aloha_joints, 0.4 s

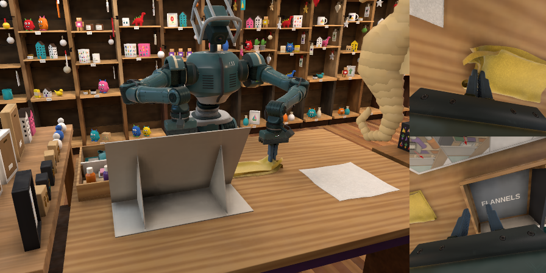R joints 81 47 -76 80 -97 96 32, 535 -303 110, -1 1 -100, -1 -100 -1, 35. L joints 80 17 -89 69 -97 84 52, 546 71 32, 0 -2 -100, -1 -100 2, 4. Torso joints 303. Base. Camera 1633 -565 560, -90 29 -33, 31 95 -1
[1.401, 0.298, -1.549, 1.210, -1.700, 1.469, 0.909, 0.03, 1.414, 0.826, -1.326, 1.394, -1.686, 1.684, 0.558, 0.32, 0.303, 0.000, 0.000, 0.000]

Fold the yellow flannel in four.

[1.453, 0.238, -1.526, 1.188, -1.670, 1.526, 0.943, 0.00, 1.414, 0.826, -1.326, 1.394, -1.686, 1.684, 0.559, 0.32, 0.303, 0.000, 0.000, 0.000]
